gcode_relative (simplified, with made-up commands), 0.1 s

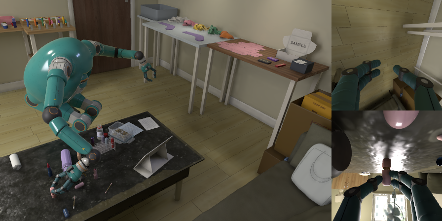R 305 -757 460, -64 -59 -49, 71 -71 -6, 15, tips 0 -17 146, 12 13 146, -12 16 147. L 560 414 575, 47 19 -86, 67 56 48, 27, tips 0 23 145, 12 -21 146, -12 -21 146. Base. Camera 895 -1522 1438, -9 85 -51, 99 14 6

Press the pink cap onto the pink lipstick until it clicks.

T1 G91 G1 X0.0 Y0.0 Z0.0 A0.0 B0.0 C0.0 S18.9
T1 M100 (thumb) 0.0 -1.6 0.1
T1 M100 (index) 0.0 1.7 -0.1
T1 M100 (middle) 0.0 1.3 0.1
T2 G91 G1 X0.0 Y0.0 Z0.0 A0.0 B0.0 C0.0 S27.9
